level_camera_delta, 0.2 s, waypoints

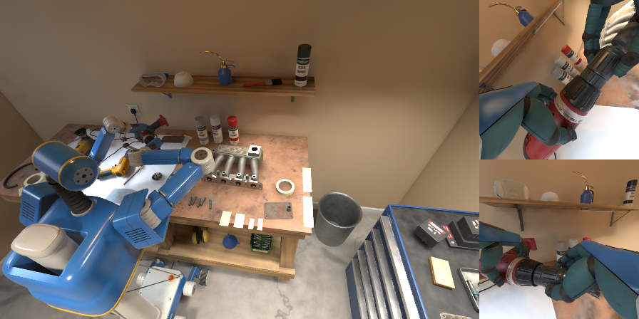R -533 823 980, -34 69 64, 74 -23 64, 32, tips 16 22 124, 21 70 125, 4 68 125. L -612 841 1079, 4 98 21, -75 17 -64, 54, tips 17 -13 125, 26 -81 126, 6 -84 126. Base. Camera 1064, -5 70 71, 100 7 0

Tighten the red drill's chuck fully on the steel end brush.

R500483504513494487485t501515497i500489497m500497499 L497477500504496497485t506444475i494540486m499523493 B500500500
